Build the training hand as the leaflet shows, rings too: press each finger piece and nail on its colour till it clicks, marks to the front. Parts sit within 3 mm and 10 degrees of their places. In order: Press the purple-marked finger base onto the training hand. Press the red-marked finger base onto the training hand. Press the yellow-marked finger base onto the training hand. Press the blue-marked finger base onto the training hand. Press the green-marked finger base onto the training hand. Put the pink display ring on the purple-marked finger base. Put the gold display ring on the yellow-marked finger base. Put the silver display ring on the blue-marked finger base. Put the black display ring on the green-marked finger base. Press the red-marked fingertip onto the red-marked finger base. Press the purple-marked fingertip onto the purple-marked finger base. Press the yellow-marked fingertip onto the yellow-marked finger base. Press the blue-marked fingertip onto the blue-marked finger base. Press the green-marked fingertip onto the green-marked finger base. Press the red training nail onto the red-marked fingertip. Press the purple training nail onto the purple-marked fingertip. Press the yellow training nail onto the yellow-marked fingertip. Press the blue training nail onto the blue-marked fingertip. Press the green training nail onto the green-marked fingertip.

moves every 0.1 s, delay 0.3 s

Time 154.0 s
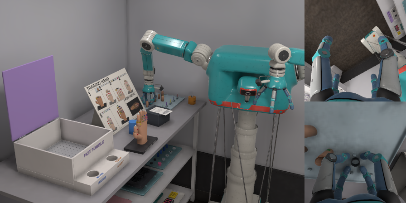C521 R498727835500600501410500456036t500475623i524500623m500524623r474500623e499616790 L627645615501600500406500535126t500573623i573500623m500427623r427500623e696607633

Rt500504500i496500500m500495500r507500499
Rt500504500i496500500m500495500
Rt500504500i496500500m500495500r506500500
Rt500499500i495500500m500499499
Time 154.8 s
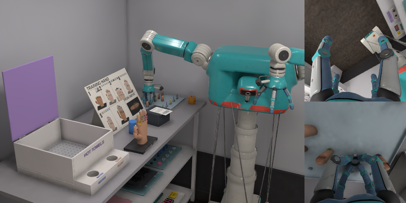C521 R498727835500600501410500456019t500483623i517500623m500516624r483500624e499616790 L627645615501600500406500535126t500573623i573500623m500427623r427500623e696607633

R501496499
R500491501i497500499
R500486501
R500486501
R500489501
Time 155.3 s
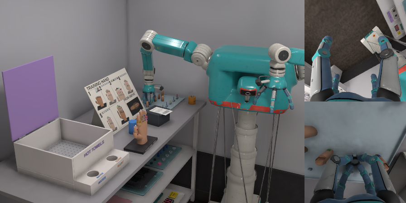C521 R498727834500600500410500456019t500483623i517500623m500515624r484500623e499615789 L627645615501600500406500535126t500573623i573500623m500427623r427500623e696607633

R500494500
R500497500
hold
hold
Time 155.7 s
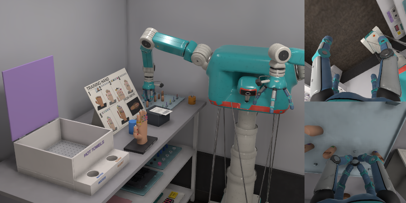C521 R498722835500600500410500456019t500483623i517500623m500515624r484500623e499612788 L627645615501600500406500535126t500573623i573500623m500427623r427500623e696607633

R500491501
R500482501
R501473500
R501465499e500479484
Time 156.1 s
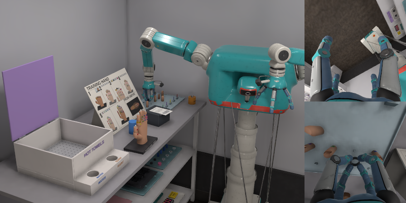C521 R498721834500600500410500456019t500483623i517500623m500515624r484500623e499612788 L627645615501600500406500535126t500573623i573500623m500427623r427500623e696607633

R500456496
R500449492
R500448485
R499450478499501500500
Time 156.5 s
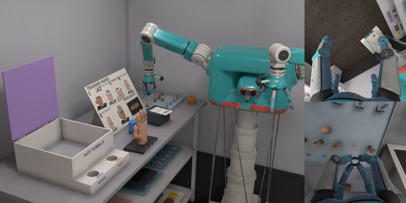C521 R498710834500600500410500456019t500483623i517500623m500515624r484500623e499604783 L627645615501600500406500535126t500573623i573500623m500427623r427500623e696607633

R498456469
R498462462500501500500
R497469455
R497477450499501499500
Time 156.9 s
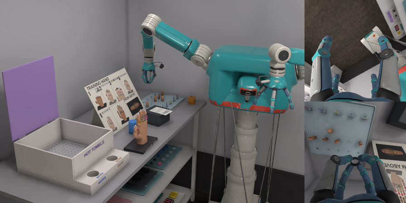C521 R498686826499600500410499457019t500483623i517500623m500515624r484500623e502590770 L627645615501600500406500535126t500573623i573500623m500427623r427500623e696607633

R497485448
R496490447499501500500
R496493446
R497495445e523493458
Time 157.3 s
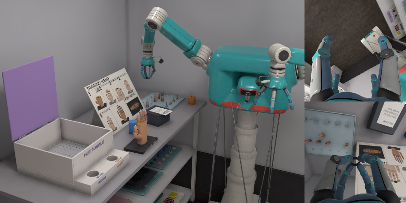C521 R496674805500600500409500459019t500483623i517500623m500515624r484500623e509579750 L627645615501600500406500535126t500573623i573500623m500427623r427500623e696607633

R497495445499501500500e525496459
R497495446e526500459
R496496445499501500500e527503460
R496496445e529505462
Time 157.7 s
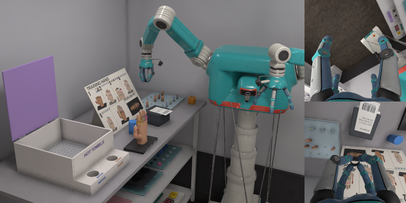C521 R495672784499600500409499459019t500483623i517500623m500515624r484500623e518575731 L627645615501600500406500535126t500573623i573500623m500427623r427500623e696607633

R497495446499501500500e530507465
R497495445e531509467
R497495445499501500500e531510471
R497496446e530511475
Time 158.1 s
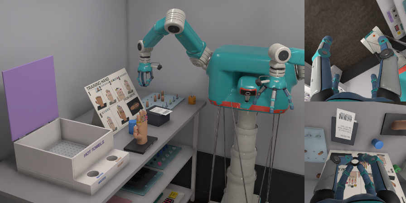C521 R493671757499600500408499461019t500483623i517500623m500515624r484500623e531576713 L627645615501600500406500535126t500573623i573500623m500427623r427500623e696607633

R496495446499501500500e528513477
R496495445e526513480
R497495446e523513483
R497496446500501500500e519514485
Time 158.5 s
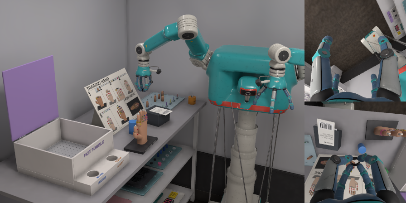C521 R492670735499600499407499462019t500483623i517500623m500515624r484500623e545581699 L627645615501600500406500535126t500573623i573500623m500427623r427500623e696607633

R497497448
R497499452
R498508463e505519488
R499517475499500500500e501520489
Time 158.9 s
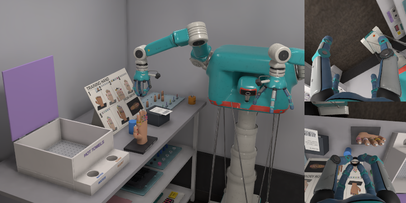C521 R490668708498600500407498464019t500483623i517500623m500515624r484500623e555587691 L627645615501600500406500535126t500573623i573500623m500427623r427500623e696606633

R499517488e499517492
R500512497e499514494
R500506500499500500500
R500501501
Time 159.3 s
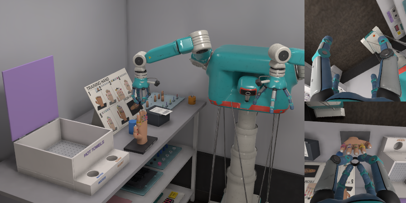C521 R489673693498600500407498464019t500483623i517500623m500515624r484500623e559595686 L627645615501600500406500535126t500573623i573500623m500427623r427500623e696606633

hold
hold
hold
hold
hold
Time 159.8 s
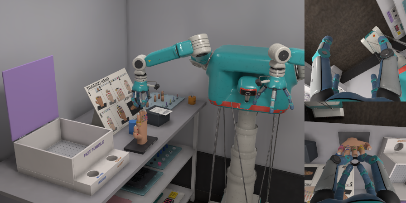C521 R489676693498600499407498464019t500483623i517500623m500515624r484500623e558599684 L627645615501600500406500535126t500573623i573500623m500427623r427500623e696607633

hold
R500498501
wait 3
R501499501
R501501502
R500502501
R500502501
R501502501
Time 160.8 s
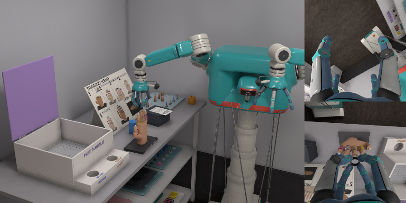C521 R488676693498600499407498464019t500483623i517500623m500515624r484500623e558599684 L627645615501600500406500535126t500573623i573500623m500427623r427500623e696607633

R501503501e501507497
R500504501e500509496
R500504501
R500504501
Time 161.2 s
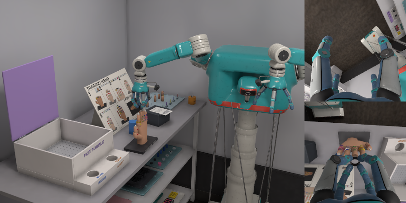C521 R488677693498600499407498464019t500483623i517500623m500515624r484500623e558599684 L627645615501600500406500535126t500573623i573500623m500427623r427500623e696607633

R501504501e501508497
R501504501e502510496
R500504501
R500503501
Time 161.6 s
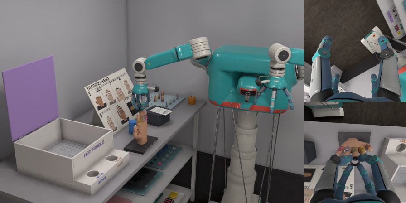C521 R488679693498600499407498464019t500483623i517500623m500515624r484500623e558602683 L627645615501600500406500535126t500573623i573500623m500427623r427500623e696607633

R500503501
R501504501
R501504501
R500504501
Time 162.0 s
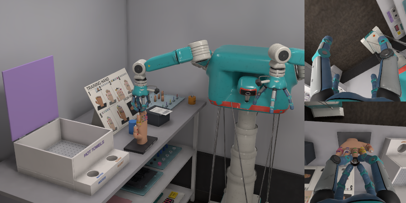C521 R488682693498600499407498464019t500483623i517500623m500515624r484500623e558605682 L627645615501600501406500535126t500573623i573500623m500427623r427500623e696607633

R500504501
R500504501
R500504501
R501504501
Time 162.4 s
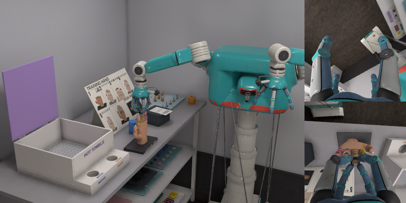C521 R489684693498600499407498464019t500483623i517500623m500515624r484500623e558606681 L627645615501600500406500535126t500573623i573500623m500427623r427500623e696607633

R501503501e500507498
R500503501e501510497
R500504501e500511497
R500504501e501510497
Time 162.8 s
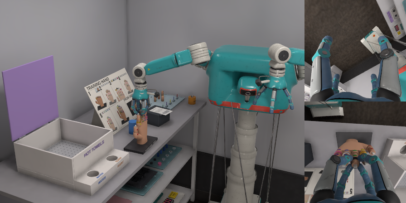C521 R489686693498600499407498464019t500483623i517500623m500515624r484500623e557608681 L627645615501600500406500535126t500573623i573500623m500427623r427500623e696607633

R500504501
R501504501
R501504501
R500503501
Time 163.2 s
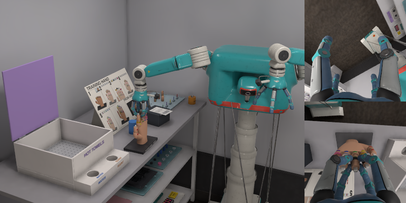C521 R488688693498600499407498464019t500483623i517500623m500515624r484500623e558612680 L627645615501600500406500535126t500573623i573500623m500427623r427500623e696606633

R500503501
R500504501
R501504501
R501503501
